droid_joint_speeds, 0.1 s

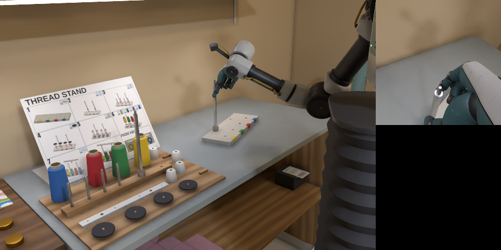R joints 21 17 97 -16 -86 85, 539 -417 185, 46 7 -88, 16 -99 0, 24, tips 15 20 124, 15 74 126, 6 44 73, -10 41 65, -22 40 58. Torso joints 452. Base. Camera 232 861 523, 30 -89 -34, -95 -30 -5

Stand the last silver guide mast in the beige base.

[0.27, 0.06, 0.19, 0.07, -0.42, -0.19, 0.77, 0.006, 0.025, 0.002, -0.005, -0.034, -0.001, 0.000, 0.000, 0.000, 0.000, 0.000, 0.000, 0.008, -0.006, 0.015, 0.000, 0.000, 0.000, 0.00]
